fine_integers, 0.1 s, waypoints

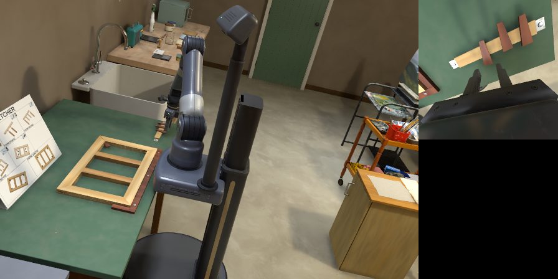R 207 -394 51, 7 -1 -100, -14 -99 0, 37. Base. Camera -11 1493 1002, -1 -89 -46, -98 -9 20
20662,-39426,5108,31257,-2168,1102,3738,0,0,0

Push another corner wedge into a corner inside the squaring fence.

20810,-39557,3943,31264,-2171,1104,3738,12,-1,6
